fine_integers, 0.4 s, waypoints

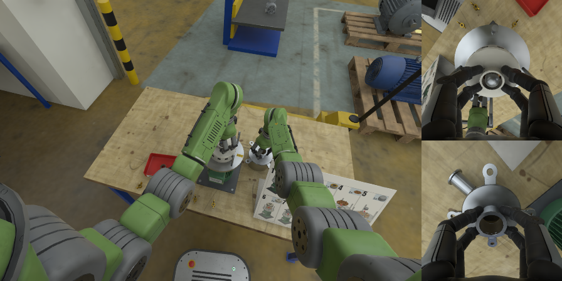R 616 -191 830, 0 0 -100, -56 83 0, 24, tips 19 -21 146, 18 20 146, -18 19 146, -18 -20 146. L 537 0 999, 0 -1 -100, 82 57 0, 29, tips 19 23 145, 18 -22 146, -18 -25 146, -18 25 146. Base. Head 6 56. Camera 106 6 1658, 56 5 -83, 10 -100 0
61557,-19092,82964,9266,-29996,-45,2433,1851,-2068,14643,1842,1965,14605,-1842,1945,14594,-1842,-2045,14583,53667,49,99879,14604,27794,-85,2898,1925,2270,14529,1842,-2228,14568,-1842,-2454,14595,-1842,2524,14600,0,0,0,967,9748

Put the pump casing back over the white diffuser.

61562,-19150,83831,9263,-29999,-52,734,1836,330,13409,1842,-1235,12905,-1842,-1243,12880,-1842,1155,12883,53671,92,100751,14611,27784,-91,4438,1872,3025,14649,1842,-2971,14681,-1842,-3021,14700,-1842,3145,14702,-10,4,0,963,9748
